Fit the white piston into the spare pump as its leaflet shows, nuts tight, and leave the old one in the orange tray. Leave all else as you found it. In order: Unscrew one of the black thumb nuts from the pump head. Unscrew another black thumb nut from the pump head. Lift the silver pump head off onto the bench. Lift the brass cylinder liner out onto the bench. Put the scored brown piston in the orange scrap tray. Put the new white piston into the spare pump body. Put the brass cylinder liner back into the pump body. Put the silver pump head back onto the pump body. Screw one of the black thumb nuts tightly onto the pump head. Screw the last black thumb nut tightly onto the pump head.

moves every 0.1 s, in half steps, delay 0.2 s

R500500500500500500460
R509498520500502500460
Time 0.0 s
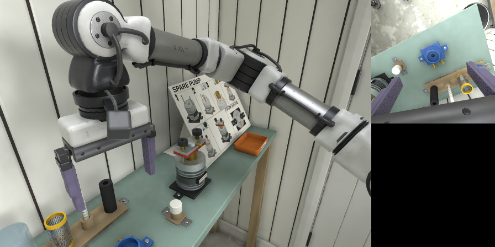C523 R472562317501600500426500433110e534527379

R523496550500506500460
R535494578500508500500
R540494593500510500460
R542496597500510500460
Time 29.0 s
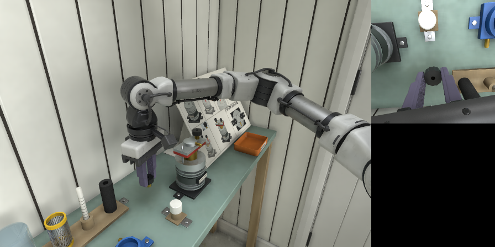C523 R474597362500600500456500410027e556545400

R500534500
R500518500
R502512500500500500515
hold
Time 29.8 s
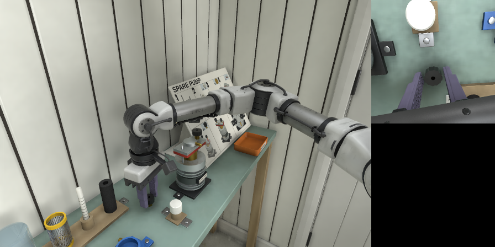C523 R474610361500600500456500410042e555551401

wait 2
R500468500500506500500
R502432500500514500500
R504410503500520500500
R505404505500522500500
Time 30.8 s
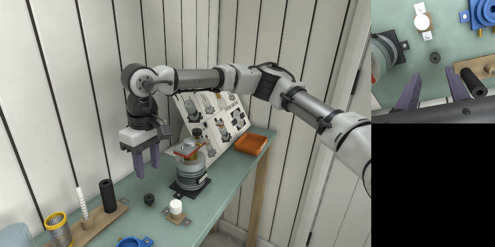C523 R475585362500600501440500420042e557539400

R529408525500522498500
R538414530500522500500
R550430540500522500500
R559446550500522500500
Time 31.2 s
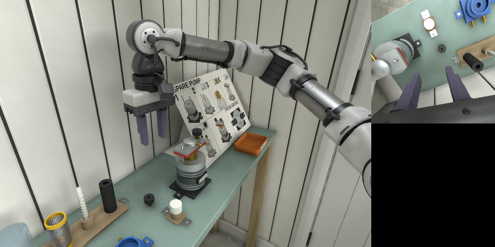C523 R480564367500600501427500431042e562529398

R568472557500522500500
R572498560500522500500
R570522557498520498500
R561538552498520498500
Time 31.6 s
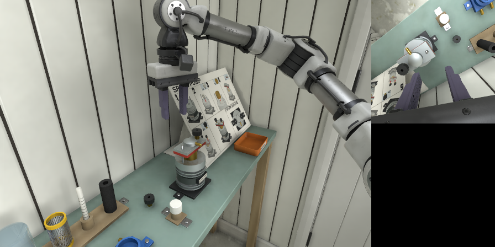C523 R494555378499600501417500445042e575524400

R547548540500518500500
R530546527500514500500
R516530513
hold
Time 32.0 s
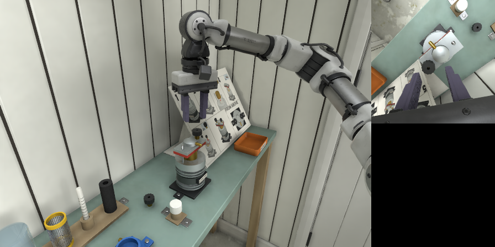C523 R506563388499600500410499457042e591529404

R500500500
hold
R500500500500502500500
R500504500500508500500
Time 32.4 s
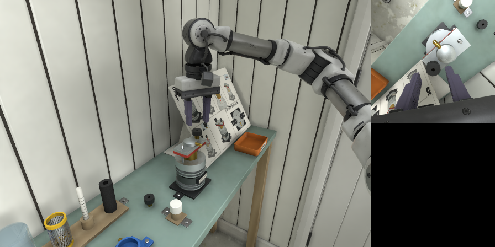C523 R507565389500600500409500458042e593531405

R500506502500516500500
R500508502500518500500
R500510502500520500500
R500518502500526500500e505492497
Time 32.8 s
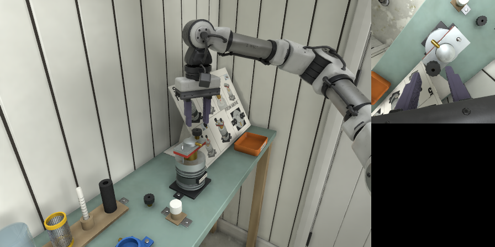C523 R507566389500600500406500466042e593530405

R500526500500538500500
R500520500500566500500
R500510500500594500500
R500502500500606500500e505486495
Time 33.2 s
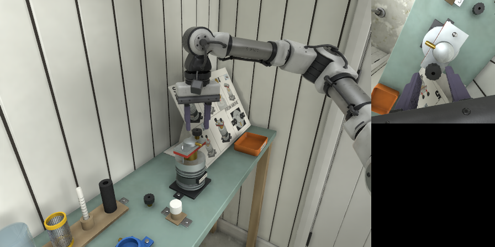C523 R507571389500600500400500490042e595529404

R500502500500608502500e503494496
R500504500500610502500e502506502
R500502500500610500500e502496498
R500502500500608500500e498504502
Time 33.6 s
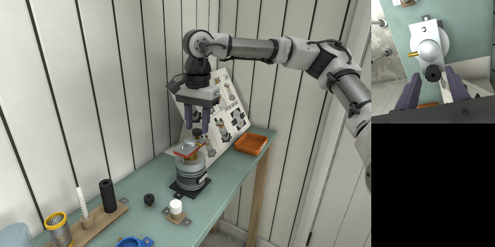C523 R507572390500600500423500564042e596525403

R500502500500610500500e500498500
R500504500500610502500e500506502
R500502500500610500500e502498498
R500504500500608500500e500506502
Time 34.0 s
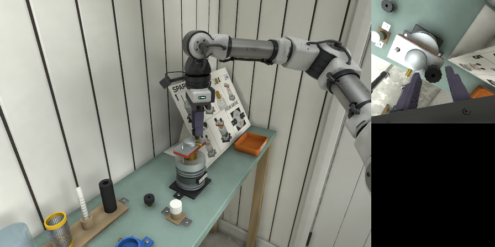C523 R507572390500600500495500600042e596526403

R500502500500608500500e500498500
R500504500500610502500e500504502
R500504500500610500500e504496499
R500504500500608500500e498504502
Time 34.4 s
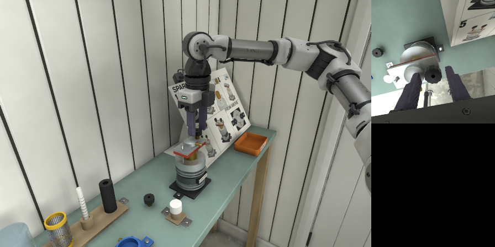C523 R507573390500600500569500572042e596526403

R500502500500608500500e500500500
R500502500500610500500e500504502
R500502500500610500500e500498500
R500502500500608500500e499508504
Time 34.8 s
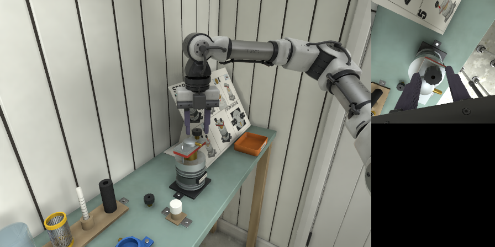C523 R507573390500600500600500499042e596526403

R500504500500602500500e500502500
R500502500500564500500
R500500500500522500500
hold
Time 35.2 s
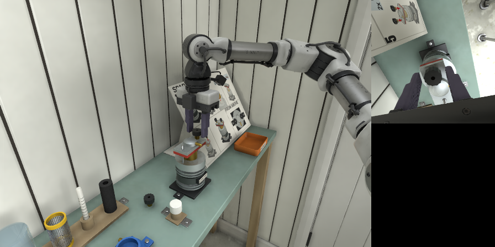C523 R507574390500600500572500430042e596527403

R500500500500500500474
hold
hold
hold
hold
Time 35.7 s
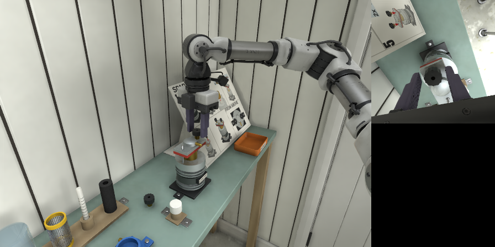C523 R507574390500600500569500427042e596526403

hold
R500500500500492500500
R500500500500454500500
R500500500500414500500
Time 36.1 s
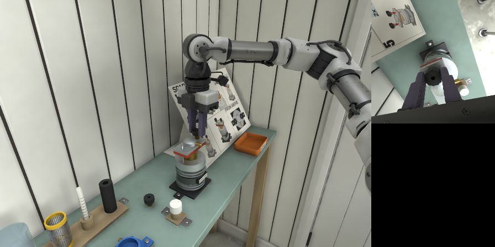C523 R507574390500600500569500427026e596526403

R500500500500396500500
R500500500500392500500e492540515
R500500500500392500500
R500500500500392498500e495514505
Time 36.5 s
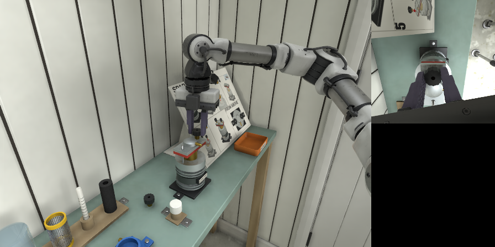C523 R507574390500600500596500472026e595531405

R500500500500392498500e498504502
R500500500500392498500e502494498
R500500500502390498500e500494498
R502500500502390498500e500500500
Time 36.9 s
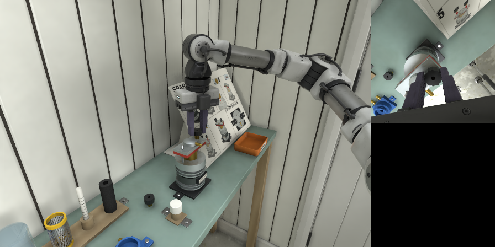C523 R507574390500600500586500551026e594536406

R502500500502392498500e500494498
R502500500502392498500
R500500500502392498500e500494498
R500500500502390498500
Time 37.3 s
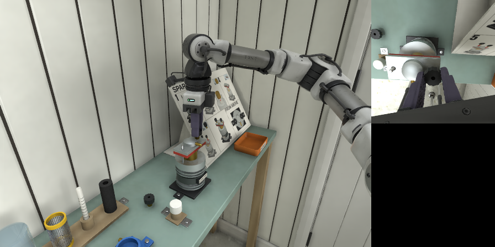C523 R507574390500600500522500598026e594535406

R502500500502390500500e500496498
R502500500500392500500e502494498
R502500500502392500500e500500500
R500500500502392500500e500494498
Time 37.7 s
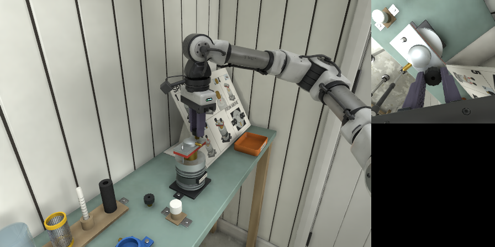C523 R507574390500600500444500583026e594536406

R500500500500392500500
R500500500500390498500e502494498
R500500500502390498500
R500500500502392498500e500498500
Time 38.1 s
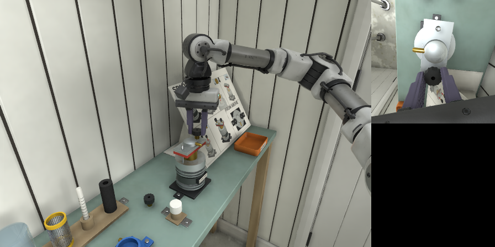C523 R507574390500600500401500517026e594536406

R500500500500392498500e500498500
R500500500500398498512
R500500500500436498500
hold
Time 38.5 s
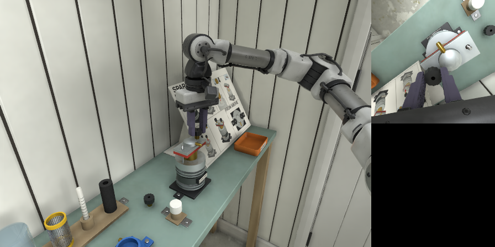C523 R507574390500600500420500440026e594535406

hold
R500500500500508500500
R502500500500544500500
R502500500500586500500e512462488
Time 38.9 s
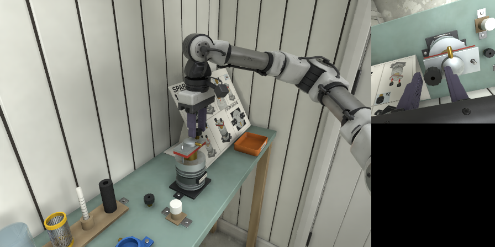C523 R507574389500600500440500420038e593537407

R500500500500606500500
R500500500500608500500
R500500500500608502500
R500500500500608502500e505482493
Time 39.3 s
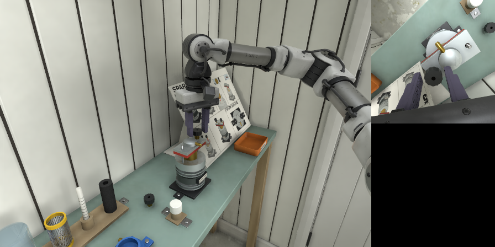C523 R507574390500600500408500461038e595531405

R500500500500608500500e500494498
R500500500500608500500e498504502
R500500500500608502500e500500500
R500500500500608502500e500506502
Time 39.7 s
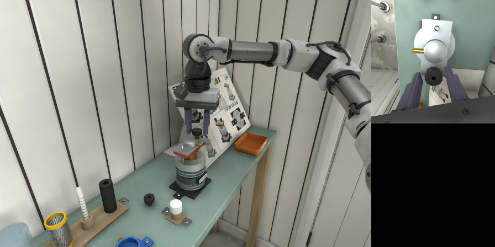C523 R507574390500600500408500540038e596526403

R500500500500610500500e500500500
R500500500500610500500e498502500
R500500500500608500500e500498500
R500500500500608502500e500504502
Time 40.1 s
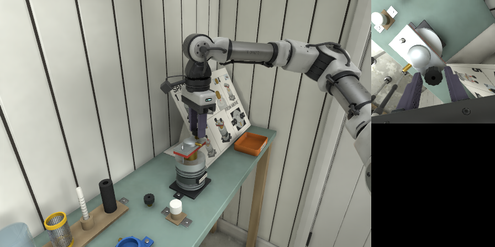C523 R507574390500600500466500594038e596527403

R500500500500608502500e500500500
R500500500500608500500e501492496
R500500500500608500500e498496498
R500500500500608500500e500500500
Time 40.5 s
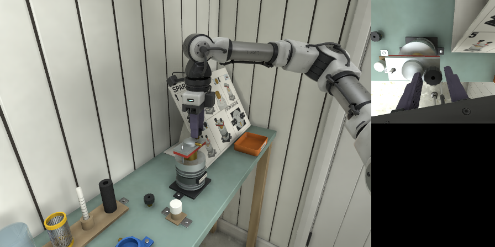C523 R507574390500600500545500589038e596527403

R500500500500608500500e498504502
R500500500500610500500e500498500
R500500500500610500500e500504502
R500500500500608500500e500500500
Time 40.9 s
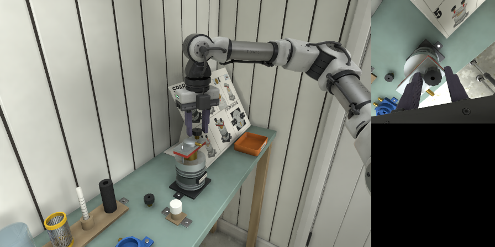C523 R507574390500600500596500529038e596527403

R500500500500608502500e500502500
R500500500500600500500
R500500500500564500500e501490496
hold
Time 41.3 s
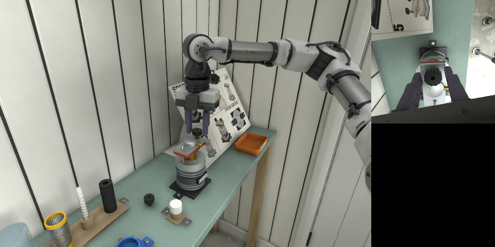C523 R507574390500600500586500450038e596527403

hold
R500500500500500500478
hold
hold
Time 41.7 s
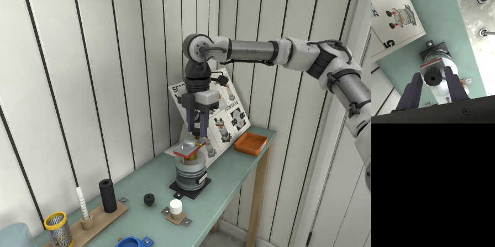C523 R507574390500600500569500427038e596525403

hold
hold
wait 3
R500500500500454500500
R500500500500408500500
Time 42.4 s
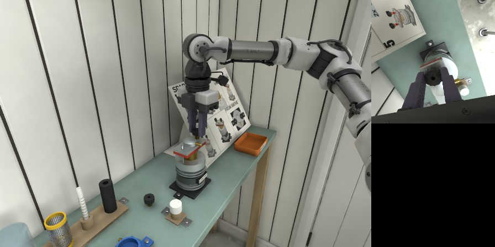C523 R507574390500600500569500427026e596525403

R500500500500392500500
R500500500500392498500
R500500500500392498500
R500500500500392498500e495510503
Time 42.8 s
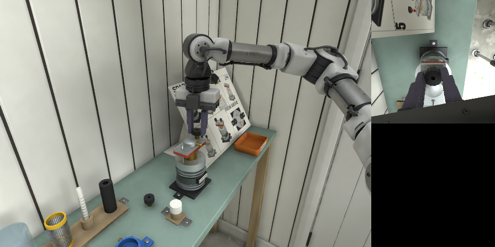C523 R507574390500600500596500473026e595531405

R500500500500392498500
R500500500500392498500e500500500
R500500500500390498500e502494498
R502500500500390498500
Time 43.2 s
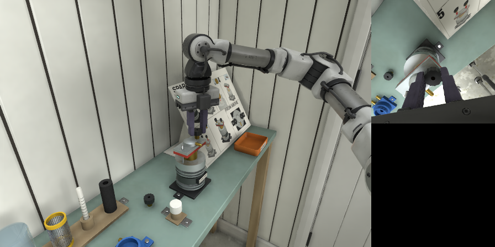C523 R507574390500600500586500551026e594535406

R502500500502392498500e498500500
R502500500502392498500
R500500500502392498500e498498500
R500500500502392498500e500492498
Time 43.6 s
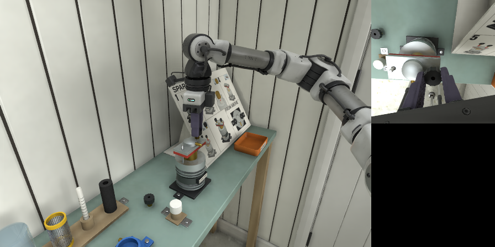C523 R507574390500600500522500598026e594536406

R502500500502392498500e500494498
R502500500502390498500e500494498
R502500500502390498500
R500500500502392500500e502494498
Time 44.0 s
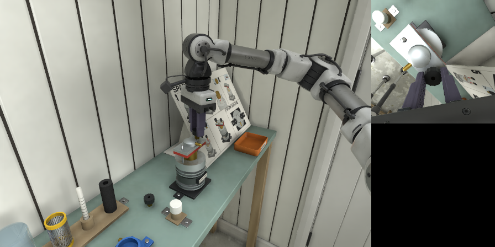C523 R507574390500600500444500583026e594536406

R500500500500392500500e502494498
R500500500500392500500e502496498
R500500500500390500500e498500500
R500500500502390500500e498506502
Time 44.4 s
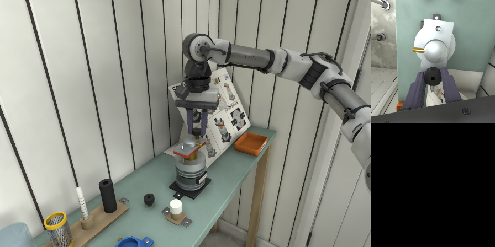C523 R507574390500600500401500517026e594535406

R500500500502392498500e500494498
R500500500500400498512
R500500500500436498500
hold
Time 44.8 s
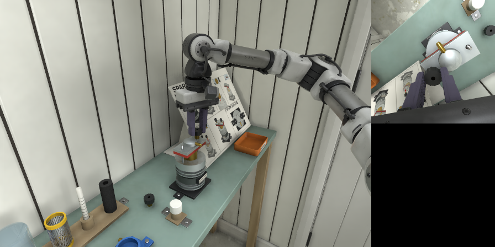C523 R507574390500600500420500439026e594535406

R500500500500496500500
R502498500500508500500
R502500500500546500500
R500500500500586500500
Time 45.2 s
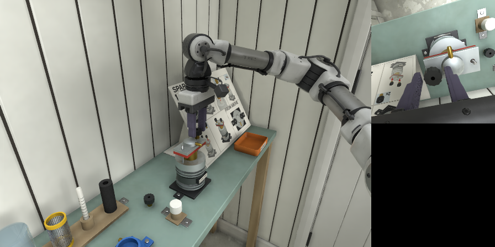C523 R507574390500600500441500419038e593537407

R498500500500604500500e510458485
R500500500500608500500
R500500500500610502500
R500500500500610502500e505486495
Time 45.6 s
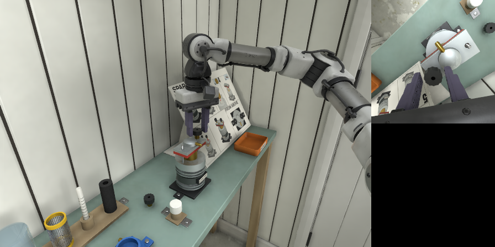C523 R507574390500600500408500460038e595531405

R500500500500608500500e502494498
R500500500500608500500e499506504
R500500500500608502500e502500500
R500500500500608502500e502506502
